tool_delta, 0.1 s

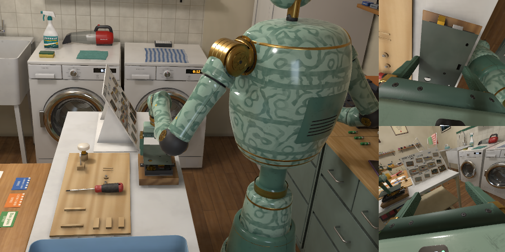R 376 715 1834, -93 14 35, 35 1 94, 110. L -76 816 1530, -2 100 -1, 99 2 12, 106. Base. Camera 910, 3 41 91, 100 -6 0

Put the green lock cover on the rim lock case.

R500499500500500500500 L504505510498501500490 B500500500
